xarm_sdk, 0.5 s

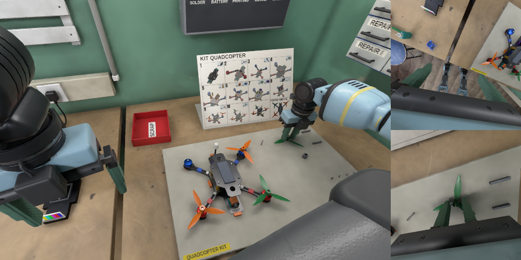R 477 -586 851, 0 0 -100, -26 -97 0, 27. L 360 68 1097, 0 0 -100, 0 -100 0, 110. Base. Head -25 43. Camera 163 -35 1370, 66 -31 -68, -42 -91 0
right.set_servo_cartesian([477.2, -585.6, 850.9, 179.8, -0.1, -15.0])
right.set_gripper_position(209)
left.set_servo_cartesian([359.7, 67.9, 1096.9, 180.0, -0.1, 0.1])
left.set_gripper_position(850)
base.move(0.0, 0.0, 0.0)
head.move(-24.9, 43.1)

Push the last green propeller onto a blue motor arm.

right.set_servo_cartesian([476.9, -585.5, 850.8, 179.8, 0.0, -15.0])
right.set_gripper_position(0)
left.set_servo_cartesian([359.5, 67.9, 1096.9, 180.0, -0.1, 0.1])
base.move(0.1, 0.0, 0.0)
